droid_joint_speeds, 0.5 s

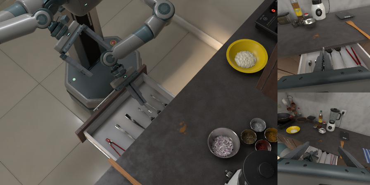R joints -3 108 35 143 -99 58 58, 504 -317 521, 80 20 -56, 24 -97 0, 128. L joints 75 -12 -97 89 -157 94 99, 635 -231 182, 80 -5 -60, -7 -100 0, 5. Torso joints 686. Camera 1178 -721 1688, -35 30 -89, 74 67 -6

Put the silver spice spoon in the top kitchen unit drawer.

[0.00, 0.00, 0.00, 0.00, -0.01, 0.00, 0.01, 0.00, -0.13, -0.15, -0.33, -0.48, 0.00, -0.34, 0.21, 1.00, 0.002]
